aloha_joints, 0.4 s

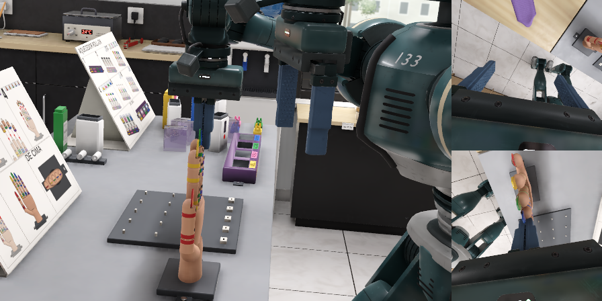R joints 102 12 -85 89 102 -98 4, 429 11 230, 0 -1 -100, 96 -28 0, 1. L joints -15 125 33 104 126 -94 30, 378 340 332, 0 0 -100, 0 -100 0, 110. Torso joints 354. Base. Camera 619 1072 512, -20 -94 -27, -98 19 7
[-0.259, 2.178, 0.579, 1.819, 2.203, -1.647, 0.532, 1.00, 1.782, 0.209, -1.489, 1.551, 1.780, -1.704, 0.072, 0.01, 0.354, 0.000, 0.000, 0.000]

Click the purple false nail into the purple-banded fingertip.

[-0.260, 2.180, 0.579, 1.816, 2.204, -1.648, 0.530, 1.00, 1.781, 0.208, -1.489, 1.548, 1.778, -1.705, 0.070, 0.00, 0.354, 0.000, 0.000, 0.000]
